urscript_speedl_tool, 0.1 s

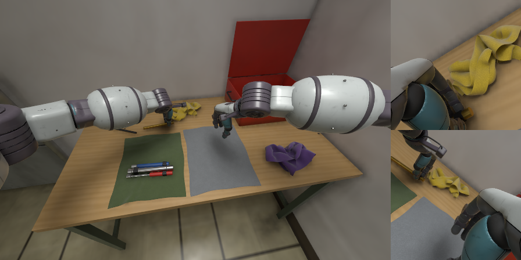R 113 463 465, 0 100 1, -33 -1 95, 44, tips 21 26 153, 30 91 154, 6 90 154. L -154 582 651, 0 100 0, 24 0 -97, 10, tips 21 -41 153, 31 -71 155, 7 -72 153. Base. Head -12 45. Camera 1420, 0 71 71, 100 0 0

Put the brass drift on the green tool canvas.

speedl(in_tool([0.000, 0.000, 0.000, 0.00, 0.00, 0.00]), a=5) # right
rq_move(160) # right
set_thumb([0.000, 0.000, 0.000]) # right
set_index([0.000, 0.000, 0.000]) # right
set_middle([0.000, 0.000, 0.000]) # right
speedl(in_tool([-0.016, 0.004, -0.040, 0.02, 0.28, 0.00]), a=5) # left
rq_move(255) # left
set_thumb([0.000, 0.000, 0.000]) # left
set_index([0.000, 0.000, 0.000]) # left
set_middle([0.000, 0.000, 0.000]) # left
set_base([0.000, 0.000, 0.00])
set_head([0.00, 0.00])
